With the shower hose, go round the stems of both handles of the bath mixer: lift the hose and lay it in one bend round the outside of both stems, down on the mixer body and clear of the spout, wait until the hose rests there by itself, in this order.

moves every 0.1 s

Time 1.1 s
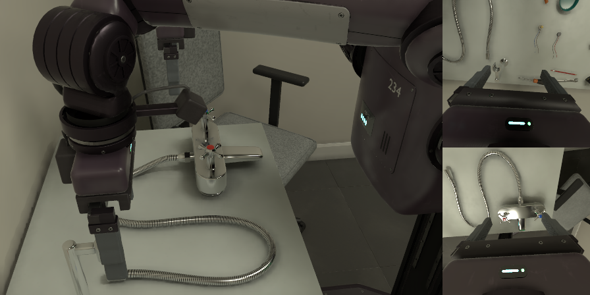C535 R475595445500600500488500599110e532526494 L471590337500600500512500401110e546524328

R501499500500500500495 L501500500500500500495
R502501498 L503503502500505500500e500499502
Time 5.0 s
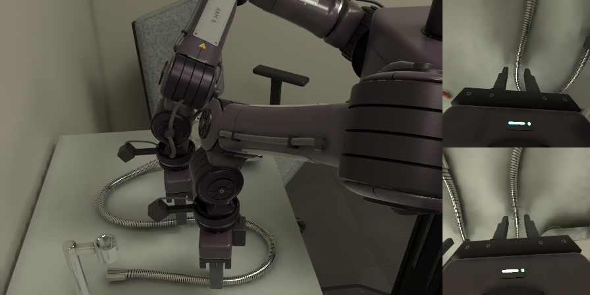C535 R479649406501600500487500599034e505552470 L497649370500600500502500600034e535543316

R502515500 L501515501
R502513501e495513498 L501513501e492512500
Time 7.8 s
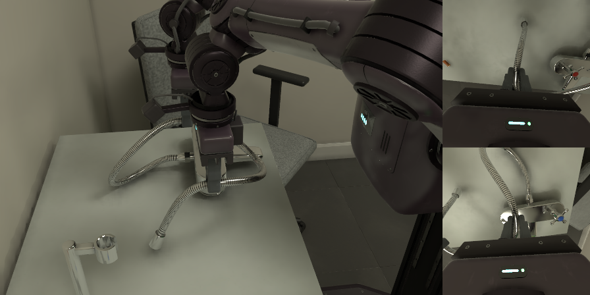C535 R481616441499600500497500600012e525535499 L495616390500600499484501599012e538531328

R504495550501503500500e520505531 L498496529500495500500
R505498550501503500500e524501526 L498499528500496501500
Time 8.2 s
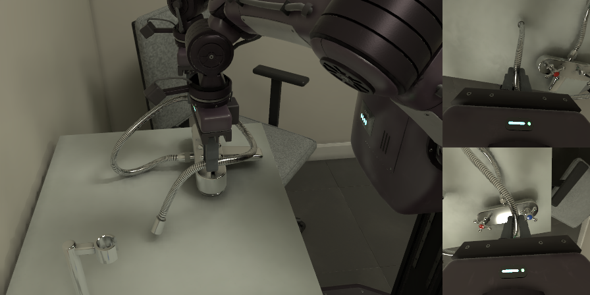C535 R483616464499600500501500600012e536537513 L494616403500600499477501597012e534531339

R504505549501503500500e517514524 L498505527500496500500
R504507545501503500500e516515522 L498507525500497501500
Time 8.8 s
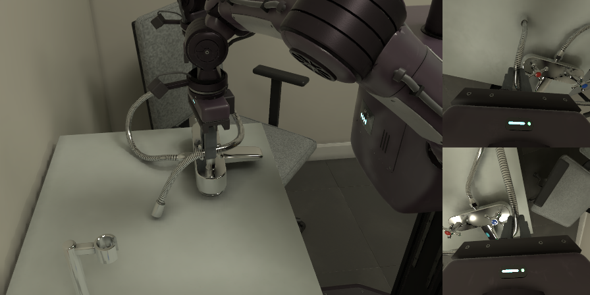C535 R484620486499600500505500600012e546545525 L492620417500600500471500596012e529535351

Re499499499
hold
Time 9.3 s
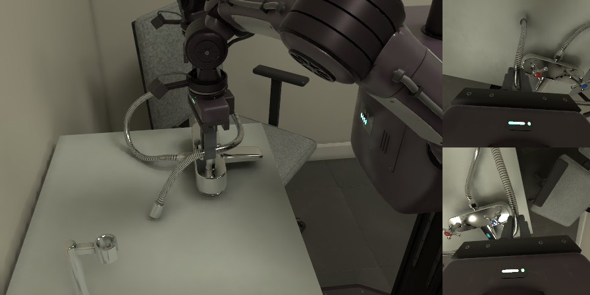C535 R484620486500600500506500600012e547544525 L492620417500600500471500596012e529535352

R502499499 L502499498
R502498498
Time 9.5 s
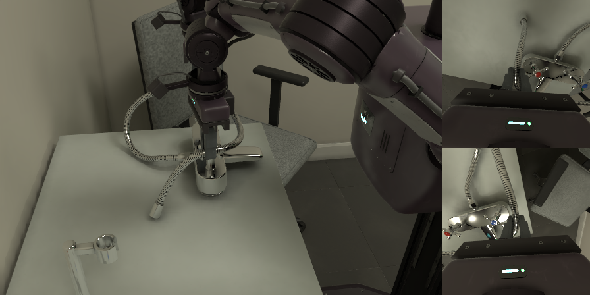C535 R484620486500600500506500600012e547545525 L492621417500600500471500596012e529535351

hold
hold
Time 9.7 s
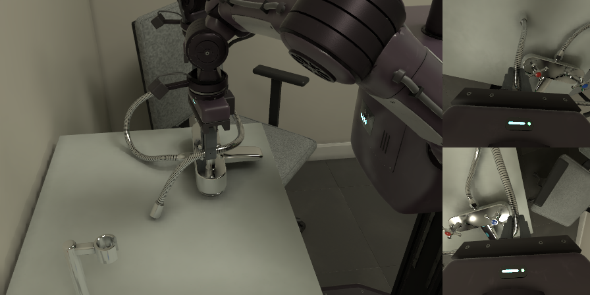C535 R484620486500600500506500600012e547544525 L492620417500600500471500596012e529535351

hold
R502509501 L501509497
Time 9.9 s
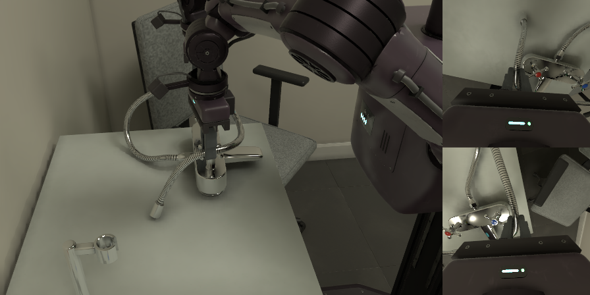C535 R484621486499600500506500600012e547544525 L492621417500600500471500596012e529535351

R501520501500499500500 L500520496
R498530500 L497529498
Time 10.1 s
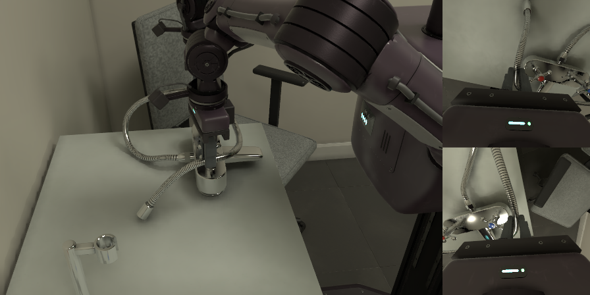C535 R484626486500600500505500600012e546546526 L492627416500600500471500596012e527537351

R494533497500498500500 L493533500500501500500
R487527490500495500500e479507492 L486527504500505500500
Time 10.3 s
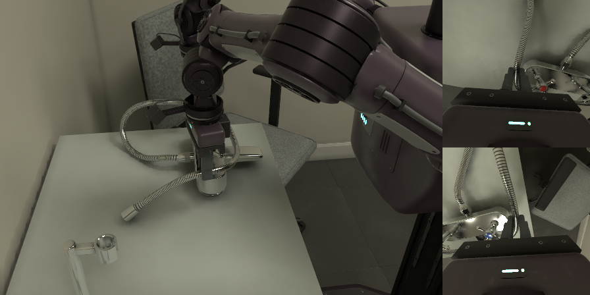C535 R482634485500600500503500600012e543549526 L490634416500600500472501596012e524541352

R482517485500492500500e474505488 L479517507500507501500
R481509483500492500500 L478509509500508501500
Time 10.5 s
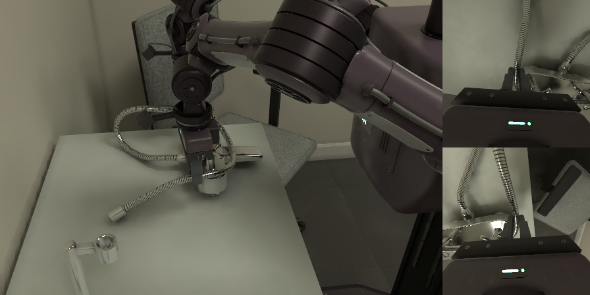C535 R478637483500600500499500600012e538550523 L486637418500600499477500597012e523543356

R483505483500493501500 L480505510500508500500
R485504486500494501500 L482504509500506500500
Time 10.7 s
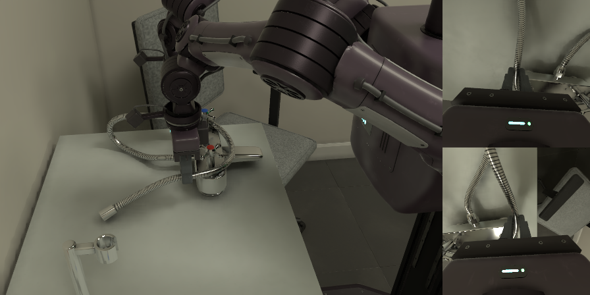C535 R473639478500600500492500600012e533549520 L480639421500600499484501599012e522545361

R486504489500495500500 L484505508500504501500
R487505491500497500500 L486505507500503501500
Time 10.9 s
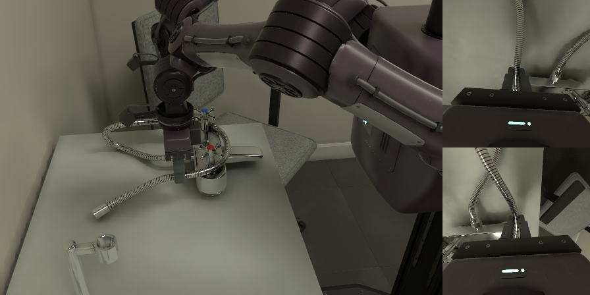C535 R470640476500600500489500599012e530548517 L476640423500600499487501599012e522546365

R489504492500498501500e487508492 L487504505
R493502495e492509497 L491502502500501501500
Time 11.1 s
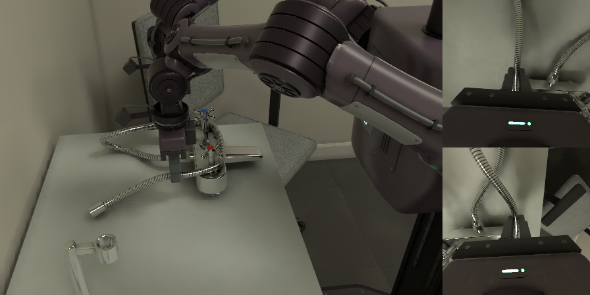C535 R469641475501600500488500599012e527550515 L475641424501600499488501599012e522548368

R495500498
hold
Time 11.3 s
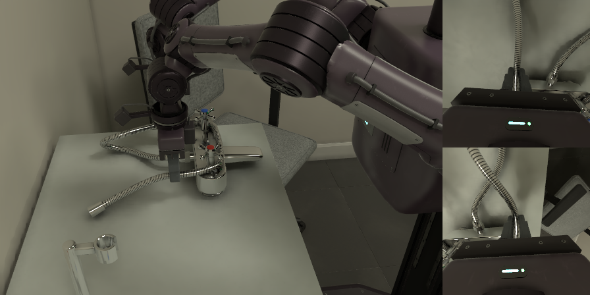C535 R469641475501600500487500599012e527550515 L474641425500600499489501599012e522549369

R497499499
hold
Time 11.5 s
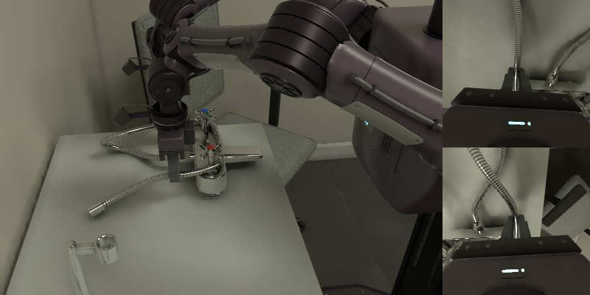C535 R469641475501600500487500599012e527550515 L474641425501600499489501599012e522549369

R500500499500500500500 L500500499500500500500
hold
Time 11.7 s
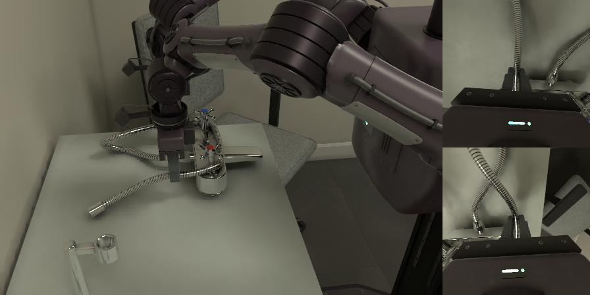C535 R469641475501600500487500599012e526551515 L474641425501600499489501599012e522549369

hold
R499498500
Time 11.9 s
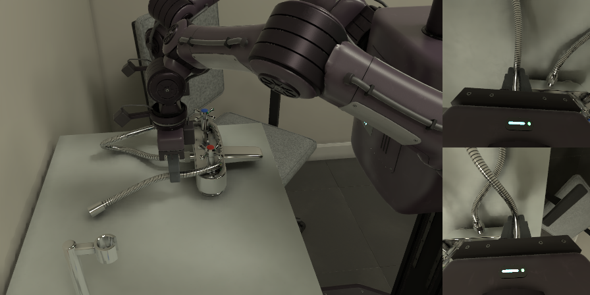C535 R469641475502600500487500599012e526551515 L474641425501600499489501599012e522549369

R501499499500500500500 L501499499500500500500
hold
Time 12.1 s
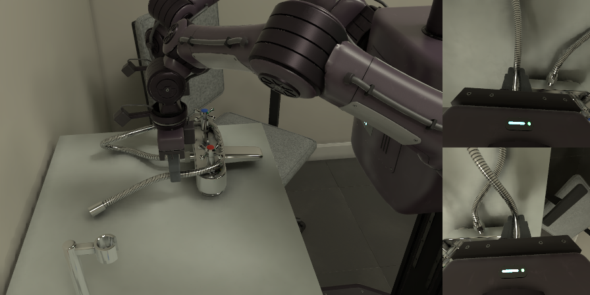C535 R469641474502600500487500599012e526550515 L475641425502600499489501599012e522549370

hold
hold
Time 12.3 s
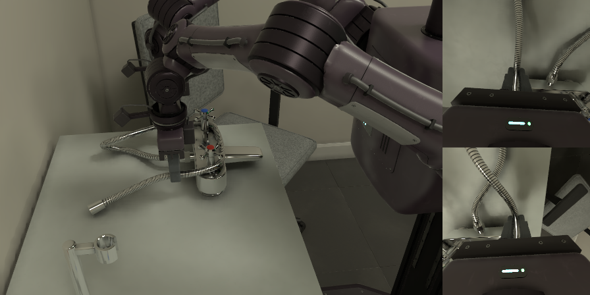C535 R469641474502600500487500599012e526551514 L475641425502600499489501599012e522549370

hold
R501499499500500500500 L501499499500500500500
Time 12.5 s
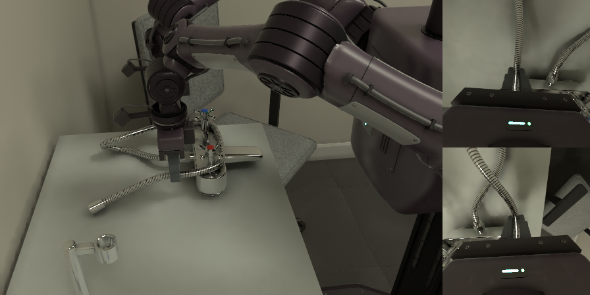C535 R469641474502600500487500599012e526550515 L475641425502600499489501599012e522549370

hold
hold
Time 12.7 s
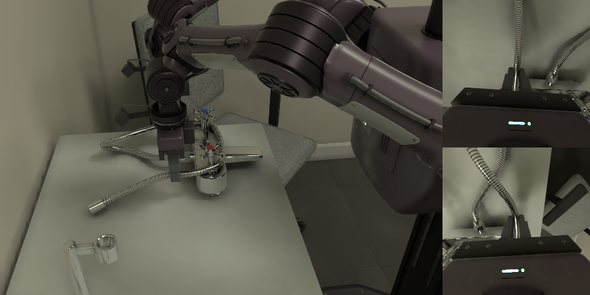C535 R469641474502600500487500599012e526550514 L475641425503600499489501599012e522549370

hold
R501499500500500500522 L501500499500500501522
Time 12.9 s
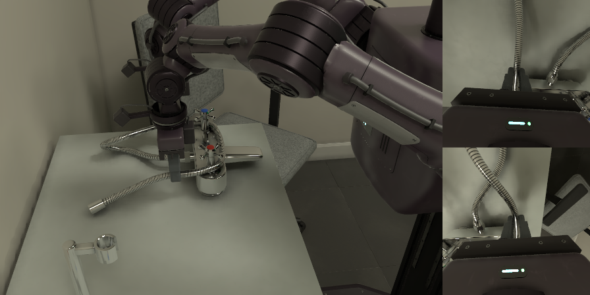C535 R469641474502600500486500599012e526550515 L475641425502600499489501599012e522549370

hold
hold
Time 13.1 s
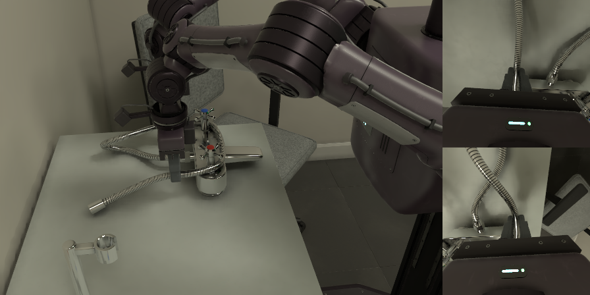C535 R469641475503600500486500599012e526550515 L475641425502600499489501599012e522549370

hold
hold
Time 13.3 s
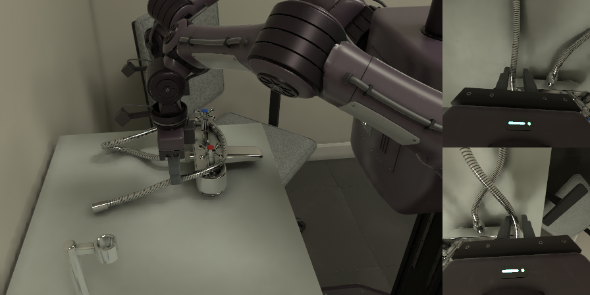C535 R469641475503600500486500599023e526550515 L475641425502600499489501599028e522549370

hold
hold
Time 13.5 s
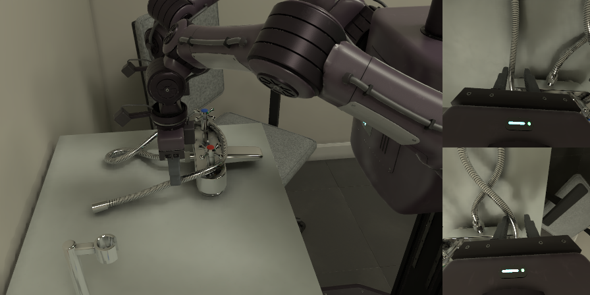C535 R469641475503600500486500599034e526550515 L475641425502600499489501599034e522549370

hold
R499496499500501501500 L500496498
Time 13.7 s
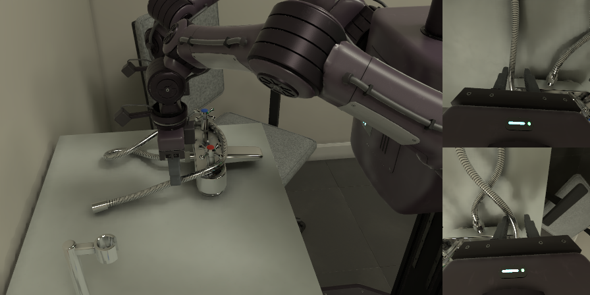C535 R469641475503600500487500599034e526550515 L475641425502600499489501599034e522549370

R496487499500501503500 L496488496501498502500
R494476500500501503500 L495479493
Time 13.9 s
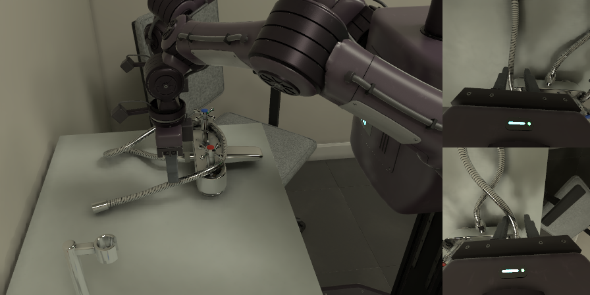C535 R468638475500600500487500599034e527550515 L473638424500600500488500599034e522548369

R497465500 L499467492501499501500
R501457500 L504459491
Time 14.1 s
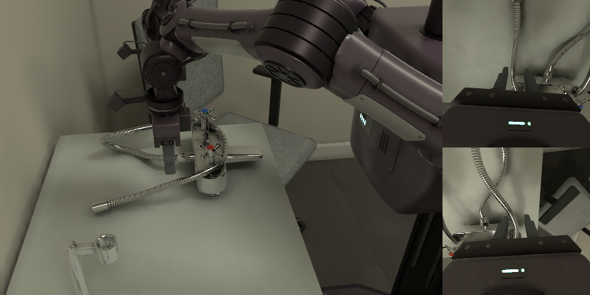C535 R467629475500600500488500599034e528548515 L473630423500600501487499599034e524544367

R508454501e512480496 L511455488
R514455502e517475495 L515455484
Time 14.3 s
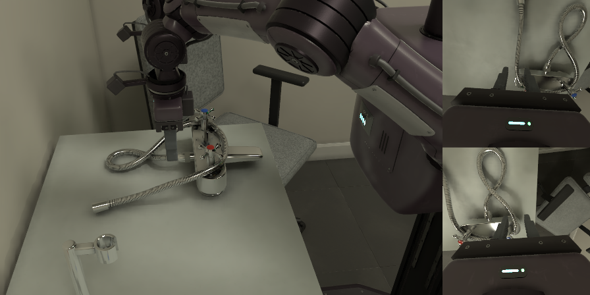C535 R469619475499600500488500599034e531543514 L475620420499600501487499599034e527538364

R520459502500500500500e520477498 L516458476
R523465502e522479499 L515464469e520474478
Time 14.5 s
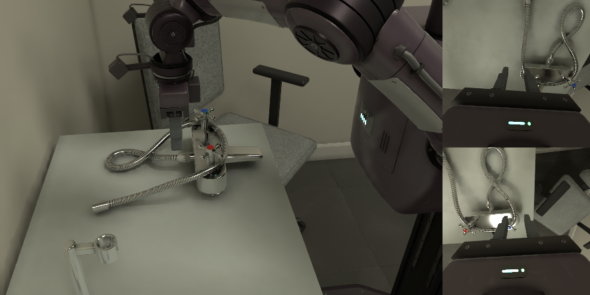C535 R473611476499600499488501599034e536538514 L479611414499600501487499599034e531533359

R524473502e522482499 L513473465e521477476
R522480502e520486499 L512481466
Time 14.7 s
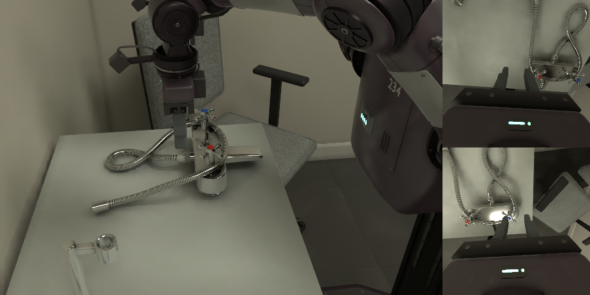C535 R477606476499600499488501599034e542534515 L481606408499600501487499599034e536527353

R517487501e515491500 L509488473
R512493500e509495500 L506494481
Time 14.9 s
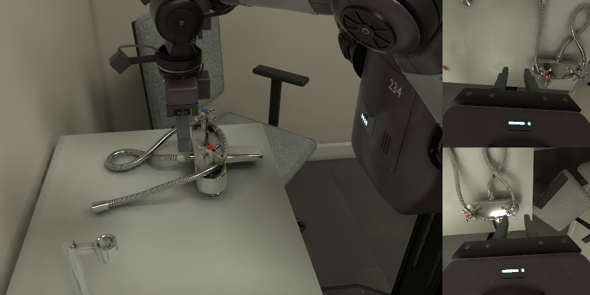C535 R481603477499600499488500599034e546532515 L483603401500600501487499599034e538525347

R506498500e503497499 L503497490
R502499500
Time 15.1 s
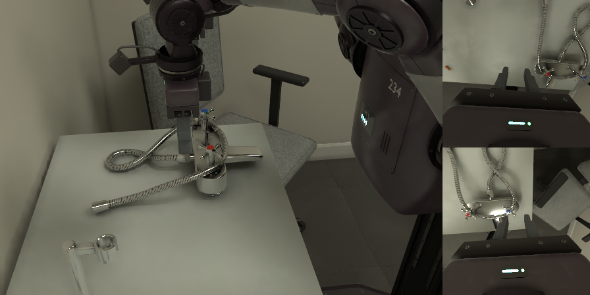C535 R482603477500600499488500599034e547532515 L483603400500600501487499599034e539525346

hold
hold
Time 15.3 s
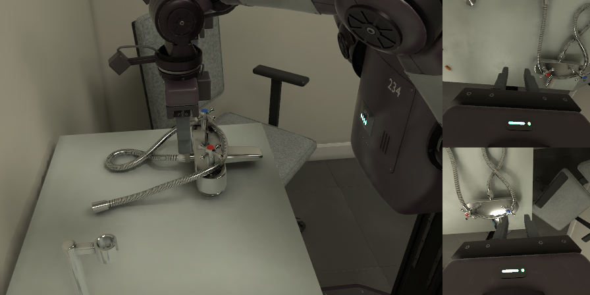C535 R482603477500600500488500599034e547531515 L483603400500600500487500599034e539524346

R502499499
hold
hold
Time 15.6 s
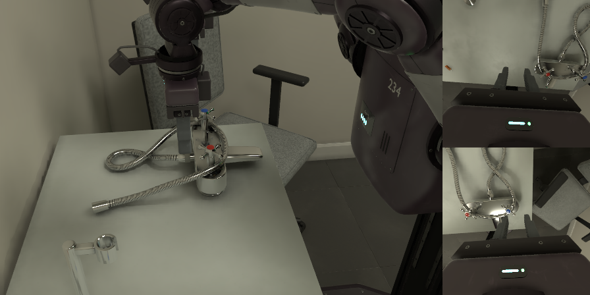C535 R482603477500600500488500599034e547531515 L483603400500600500487500599034e539524346

hold
hold
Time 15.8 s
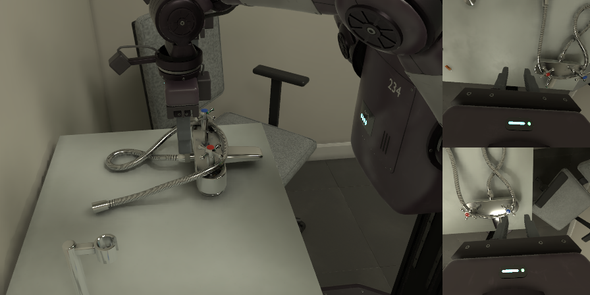C535 R482603477500600500488500599034e547531515 L483603400500600500487500599034e539524346

hold
hold
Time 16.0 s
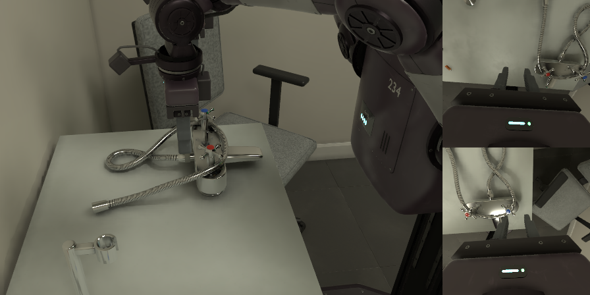C535 R482603477500600500488500599034e547531515 L483603400500600500487500599034e539524346

hold
hold
